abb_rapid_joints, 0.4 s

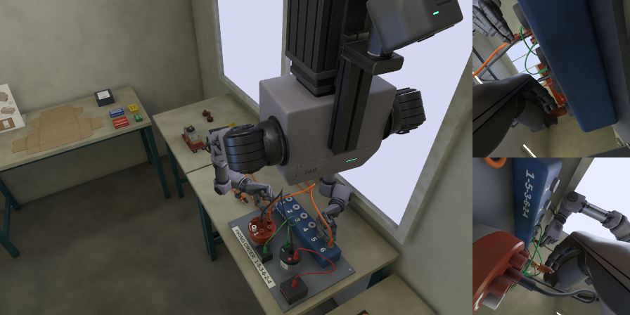R joints -63 -1 53 147 -92 89, -170 -75 985, 99 -8 -14, 8 100 1, 8, tips 14 35 124, 21 58 125, 5 57 126, -12 43 55, -28 39 51. L joints -53 0 60 -51 83 -72, 1 110 933, 96 -24 -16, 22 96 -15, 8, tips 11 -36 125, 21 -59 126, 5 -58 126, -12 -43 56, -28 -40 51. Torso joints 759. Base. Camera 624 -407 1983, -74 20 -64, 31 95 -6
T_ROB_R: MoveAbsJ [-63.2,-0.8,53.3,147.0,-92.1,89.4], vmax, fine, tool0;
T_ROB_R: g_MoveTo 7.8;
T_ROB_R: Set_thumb [13.9,35.1,123.9];
T_ROB_R: Set_index [21.4,58.4,125.3];
T_ROB_R: Set_middle [5.0,57.3,125.6];
T_ROB_R: Set_ring [-11.8,43.1,55.3];
T_ROB_R: Set_little [-27.6,39.5,51.2];
T_ROB_L: MoveAbsJ [-52.7,-0.4,59.5,-51.3,83.4,-72.3], vmax, fine, tool0;
T_ROB_L: g_MoveTo 7.7;
T_ROB_L: Set_thumb [10.5,-35.7,124.6];
T_ROB_L: Set_index [21.4,-58.6,126.0];
T_ROB_L: Set_middle [5.0,-58.2,126.2];
T_ROB_L: Set_ring [-11.8,-42.8,55.6];
T_ROB_L: Set_little [-27.8,-40.5,50.5];
Set_torso [758.7];
Set_base [0.0,0.0,0.0];

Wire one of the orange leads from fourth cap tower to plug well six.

T_ROB_R: MoveAbsJ [-63.3,-0.8,53.3,147.0,-92.2,89.5], vmax, fine, tool0;
T_ROB_R: g_MoveTo 0.0;
T_ROB_R: Set_thumb [17.3,56.0,115.4];
T_ROB_R: Set_index [20.5,47.9,121.2];
T_ROB_R: Set_middle [5.0,46.3,120.0];
T_ROB_R: Set_ring [-11.6,42.7,55.6];
T_ROB_R: Set_little [-27.4,39.5,51.1];
T_ROB_L: MoveAbsJ [-51.8,-0.4,57.6,-51.3,83.2,-73.1], vmax, fine, tool0;
T_ROB_L: g_MoveTo 0.0;
T_ROB_L: Set_thumb [22.0,-84.8,93.9];
T_ROB_L: Set_index [19.4,-31.3,112.8];
T_ROB_L: Set_middle [5.0,-31.9,110.2];
T_ROB_L: Set_ring [-11.6,-42.4,55.9];
T_ROB_L: Set_little [-27.6,-40.6,50.5];
